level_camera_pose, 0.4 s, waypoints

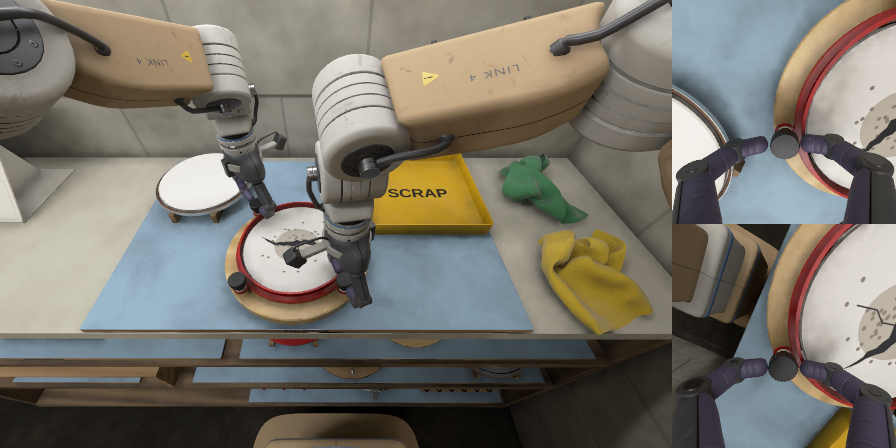R 14 423 239, 0 100 0, -42 0 91, 31, tips 0 -24 130, 0 23 131. L -161 424 414, 0 100 0, 68 0 -74, 31, tips 0 24 130, 0 -23 131. Base. Head 0 49. Camera 488, 0 75 66, 100 0 0
R504606310500600500458500591031t500500500i500500500 L460606354500600500568500426031t500500500i500500500 B500500500 E500500

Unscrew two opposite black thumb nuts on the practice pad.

R503606310500600500458500591030i500500499 E501500
